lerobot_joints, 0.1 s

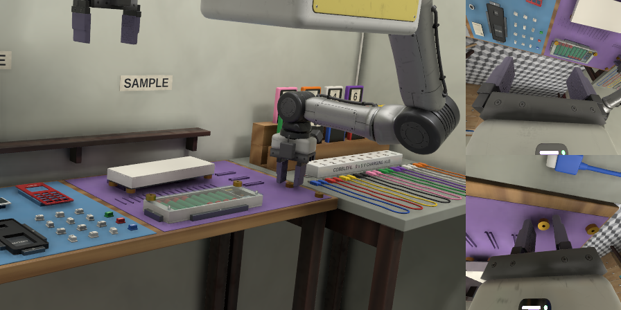R joints -11 29 5 100 30 -91 75, 332 -433 20, -1 0 -100, -96 -27 0, 33. L joints 75 26 -79 116 80 -100 88, 420 51 333, 0 0 -100, 0 -100 0, 94. Torso joints 487. Base. Camera -563 778 405, 65 -73 -22, -73 -68 9
{"right_j1.pos": -11.2, "right_j2.pos": 29.3, "right_j3.pos": 5.5, "right_j4.pos": 100.3, "right_j5.pos": 29.8, "right_j6.pos": -90.8, "right_j7.pos": 74.8, "right_grip.pos": 35, "left_j1.pos": 74.9, "left_j2.pos": 26.2, "left_j3.pos": -79.2, "left_j4.pos": 116.5, "left_j5.pos": 79.5, "left_j6.pos": -99.5, "left_j7.pos": 88.2, "left_grip.pos": 100, "t1.pos": 487.2, "forward.pos": 0.0, "left.pos": 0.0, "turn_left.pos": 0.0}

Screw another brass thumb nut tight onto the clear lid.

{"right_j1.pos": -11.5, "right_j2.pos": 28.8, "right_j3.pos": 5.4, "right_j4.pos": 99.7, "right_j5.pos": 29.0, "right_j6.pos": -89.3, "right_j7.pos": 75.0, "right_grip.pos": 0, "left_j1.pos": 74.9, "left_j2.pos": 26.2, "left_j3.pos": -79.2, "left_j4.pos": 116.5, "left_j5.pos": 79.5, "left_j6.pos": -99.5, "left_j7.pos": 88.2, "left_grip.pos": 100, "t1.pos": 487.3, "forward.pos": 0.1, "left.pos": 0.1, "turn_left.pos": 0.0}
